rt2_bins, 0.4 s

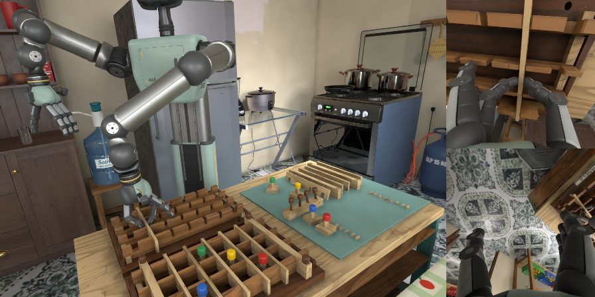R 484 -270 349, 0 0 -100, 0 100 0, 126, tips 0 -75 145, 23 74 147, 0 74 147, -23 74 147. L 559 72 69, -8 9 -99, 69 -71 -12, 5, tips 0 13 145, 23 -80 145, 0 -10 147, -23 -84 143. Base. Camera 1210 512 542, -92 -24 -32, -23 97 -6

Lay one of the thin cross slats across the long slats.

0 128 128 128 128 128 128 0 128 128 128 128 128 128 128 128 128 128 128 128 126 132 144 129 128 128 229 128 133 128 128 122 125 128 123 128 128 124 125 128 128 128
